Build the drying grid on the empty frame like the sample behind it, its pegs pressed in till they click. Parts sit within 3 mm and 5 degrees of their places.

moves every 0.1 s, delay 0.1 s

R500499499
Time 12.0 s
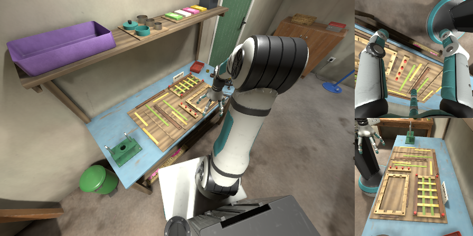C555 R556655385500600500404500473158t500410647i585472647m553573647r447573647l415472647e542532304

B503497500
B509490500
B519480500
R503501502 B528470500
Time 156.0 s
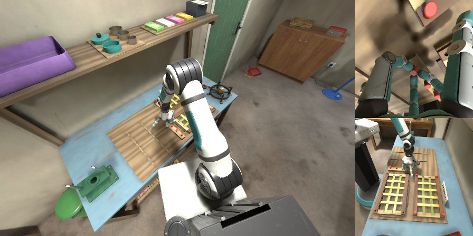C555 R479706386500600500570500429018t500484632i611464631m510514633r490514633l387463629e505560333

Rt500505500m497496500r503496500
Rt500501499m499499499r501500499
Rt500507494i501500499m496494495r504495495l502501502
Rt500514488i498501502m492489489r508489489l505501504
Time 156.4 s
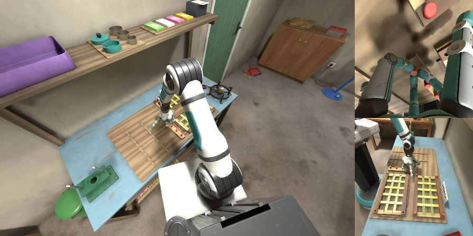C555 R479705386500600500570500429013t500486633i610464631m509512633r491512633l387463629e505560333

Rt500518484i495501504m489485485r510485486l506502505
Ri494502505r510486487l506502505
R501495499i494502505l506502505
R501490499i494502504l506502505
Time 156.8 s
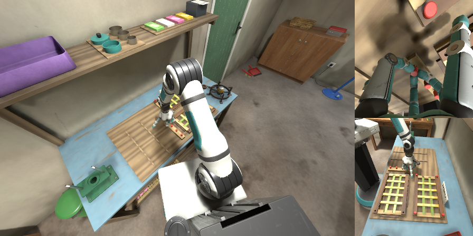C555 R479705386500600500570500429011t500487632i605466636m508511632r492511632l394465635e505560333

R502481500i496501503l506502504
R504474502i497501502l506502504
R515472512500496500500i496501502l506502504
R527475524500492500500i498501501m489485485l507502504
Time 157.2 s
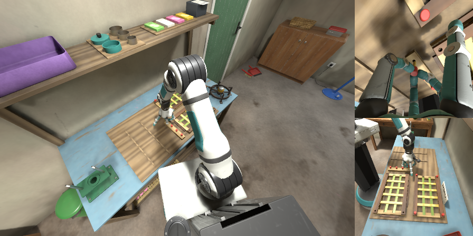C555 R480697387500600500571500429011t500487632i600468640m508511632r492511632l401468640e507555330

R535482533500489500500i497501502
R539489536500488500500i496501502
R540492537500487500500l504501502
R541493536500487500500
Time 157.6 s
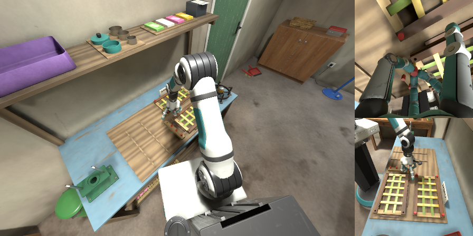C555 R494691401500600500581500442011t500487632i595469643m508511632r492511632l407470643e515554332

R541495536500488500500i497501501l503501501
R541497537500488500500
R540497537501487500500i496501502l501501501
R540498537501487499500
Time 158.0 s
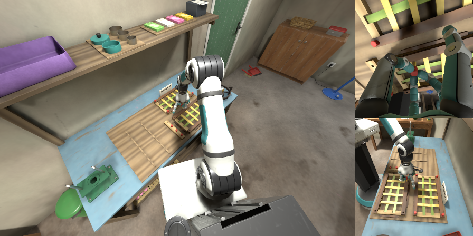C555 R511689417499600499591500458011t500487632i591470644m508511632r492511632l410471645e524560339

R540500537501487499500
R540501537500488500500
R540502536500488500500
R540503536501488500500
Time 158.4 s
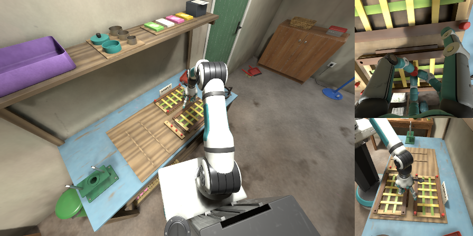C555 R527689433499600499597500475011t500487632i589471645m508511632r492511632l410471645e532569346

R538505534501488500500
R534506531501489500500
R528508526501491499500
R523508521501493499500
